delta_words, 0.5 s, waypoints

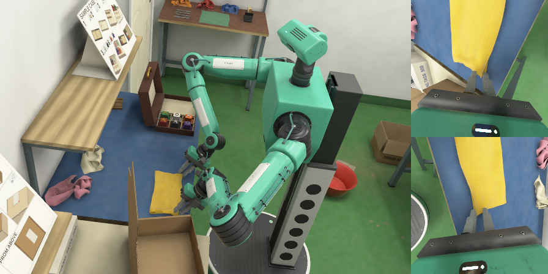R 53 1201 1296, -58 81 -12, -82 -58 4, 16. L 47 1202 1069, -57 81 -11, 82 57 -4, 16. Base. Camera 2007, 8 61 79, 99 -13 0

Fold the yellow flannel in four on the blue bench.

R right 21 up 21 near 1 tipaway 0 L right 21 up 21 near 1 tipaway 0 B500500500
